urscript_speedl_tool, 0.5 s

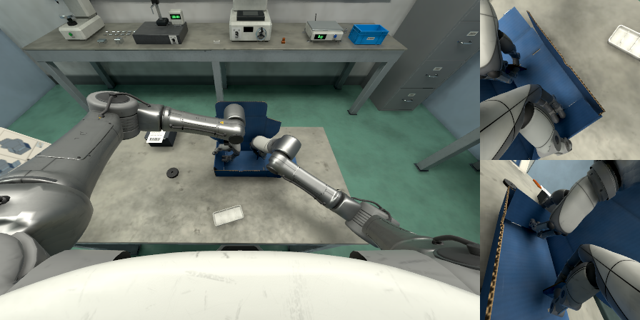R 84 640 469, 2 97 25, -75 -15 65, 0, tips 17 33 121, 21 46 121, 7 49 67, -11 47 60. L -92 614 433, -72 70 0, -70 -72 0, 37, tips 13 -18 135, 25 -72 134, 7 -71 133, -11 -46 61. Base. Head 0 56. Camera 676, 0 83 56, 100 0 0

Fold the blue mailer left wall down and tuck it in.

speedl(in_tool([0.000, 0.000, -0.001, 0.00, 0.00, -0.01]), a=5) # right
rq_move(255) # right
set_thumb([0.002, 0.001, -0.002]) # right
set_index([0.000, 0.000, 0.000]) # right
set_middle([0.000, 0.000, 0.000]) # right
set_ring([0.000, 0.000, 0.000]) # right
speedl(in_tool([0.000, 0.001, 0.001, -0.09, 0.01, 0.00]), a=5) # left
rq_move(200) # left
set_thumb([0.002, -0.014, -0.006]) # left
set_index([0.000, 0.009, -0.003]) # left
set_middle([-0.002, 0.008, -0.004]) # left
set_ring([0.000, 0.000, 0.000]) # left
set_base([0.000, 0.000, 0.000])
set_head([0.00, 0.00])
